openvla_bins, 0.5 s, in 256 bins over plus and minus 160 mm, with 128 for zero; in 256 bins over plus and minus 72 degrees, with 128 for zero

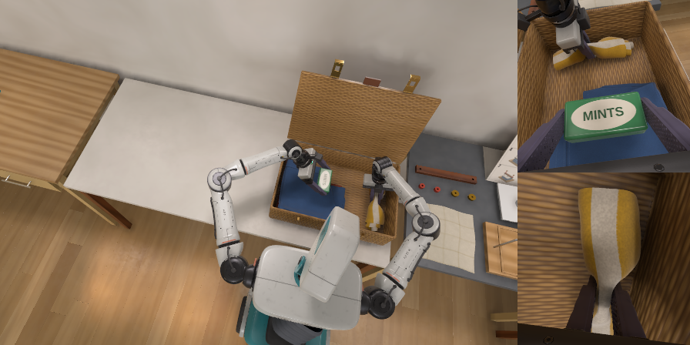R 548 132 1486, 17 63 76, 95 12 -30, 20. L 287 36 1365, 62 48 63, -24 87 -43, 109. Base. Camera 1412, 3 -44 -90

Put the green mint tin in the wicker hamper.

126 126 126 128 126 129 123 128 128 128 128 128 128 208 128 128 128
